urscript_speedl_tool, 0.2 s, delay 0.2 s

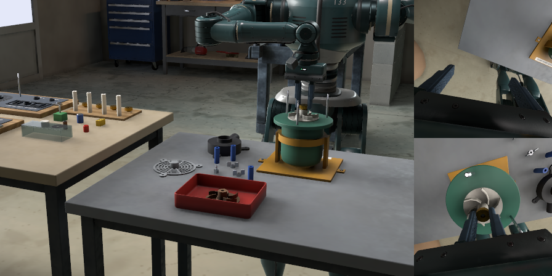R 285 404 1666, 0 100 0, -92 0 40, 24. L 684 289 1665, 0 100 0, -97 0 24, 110. Base. Camera 599, 0 29 96, 100 0 0

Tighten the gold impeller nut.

speedl(in_tool([0.001, 0.001, 0.002, 0.01, -0.01, 1.60]), a=5) # right
rq_move(255) # right
speedl(in_tool([0.000, 0.000, 0.000, 0.00, 0.00, 0.00]), a=5) # left
rq_move(0) # left
set_base([0.000, 0.000, 0.00])
